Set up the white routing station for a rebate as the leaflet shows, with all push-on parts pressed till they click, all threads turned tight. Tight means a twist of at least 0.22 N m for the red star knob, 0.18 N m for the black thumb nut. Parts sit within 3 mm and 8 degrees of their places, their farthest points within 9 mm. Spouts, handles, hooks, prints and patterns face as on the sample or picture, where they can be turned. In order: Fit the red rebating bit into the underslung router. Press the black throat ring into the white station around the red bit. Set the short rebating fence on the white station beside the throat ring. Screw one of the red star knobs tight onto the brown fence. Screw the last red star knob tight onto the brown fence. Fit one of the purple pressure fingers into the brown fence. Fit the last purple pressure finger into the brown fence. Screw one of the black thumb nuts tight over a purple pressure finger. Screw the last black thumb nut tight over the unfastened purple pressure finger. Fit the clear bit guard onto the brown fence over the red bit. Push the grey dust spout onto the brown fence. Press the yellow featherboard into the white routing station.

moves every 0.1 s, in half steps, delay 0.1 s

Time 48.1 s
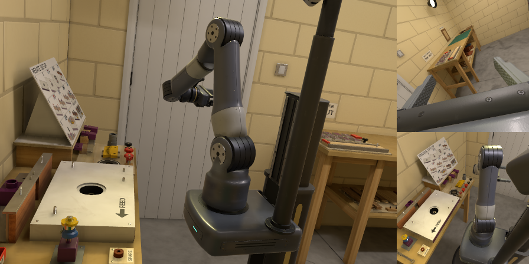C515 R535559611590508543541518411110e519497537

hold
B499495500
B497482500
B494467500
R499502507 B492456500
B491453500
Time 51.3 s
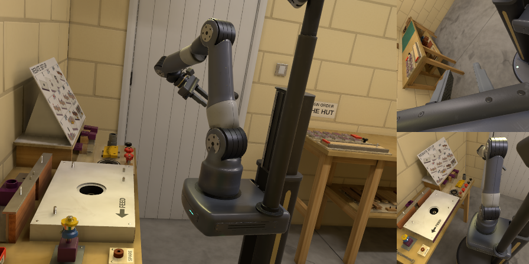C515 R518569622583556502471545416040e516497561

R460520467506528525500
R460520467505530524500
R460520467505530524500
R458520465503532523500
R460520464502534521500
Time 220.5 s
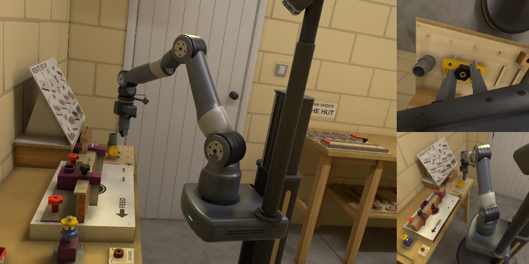C515 R435612612500600501567501426027e494512567

R491474411499462499500
R491472411500462500500
R493472412499464501500
R491472411497462500500
R491474411499462499500
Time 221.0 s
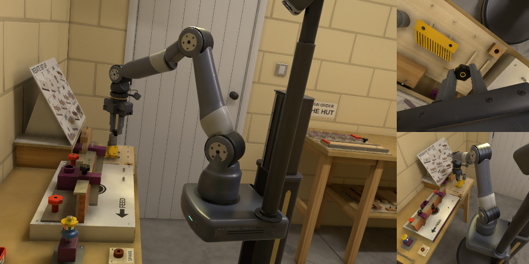C515 R432605588500600501589500453027e499506554

R491472411500462500500
R493472412500464500500
R491472411500464500500
R490472410499462501500
R490474410497462500500
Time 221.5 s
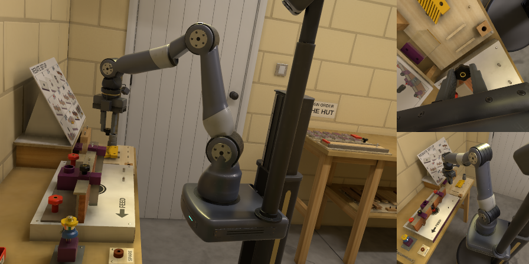C515 R429597564500600501599500487027e503502544

R491472411499462499500
R491474414500464500500
R493478424499466501500
R495482436497470500500
R496496452499474499500
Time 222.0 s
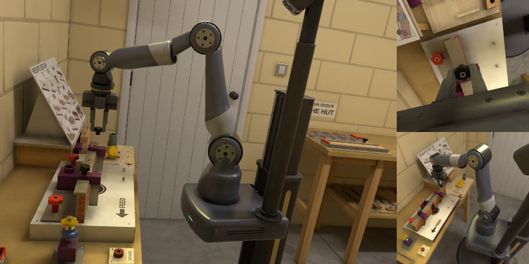C515 R426590539500600500597500524027e506501536

R497510466500480500500
R500520483500488500500
R500524494
R500516500
hold
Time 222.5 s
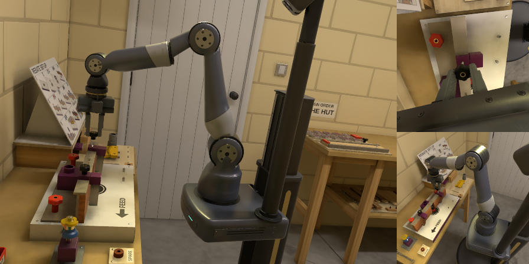C515 R426593532500600500593499537027e504502535

hold
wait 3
R500500503
hold
hold
hold
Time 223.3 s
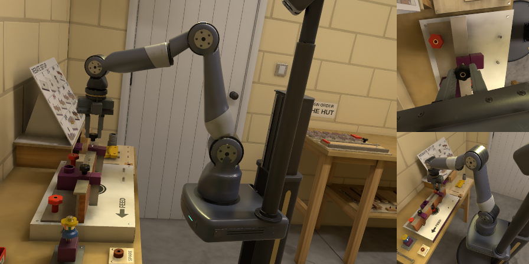C515 R425594533500600500593500536027e503502535

R501506501
R501512501499500501500
R501516501
R501514501
R501514501
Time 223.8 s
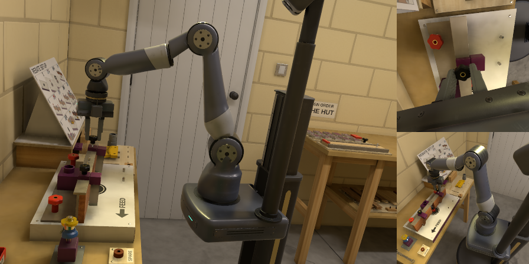C515 R426597533500600500593500536027e503502535

R500512500
hold
hold
R500502503500536500500
R500502503500574500500
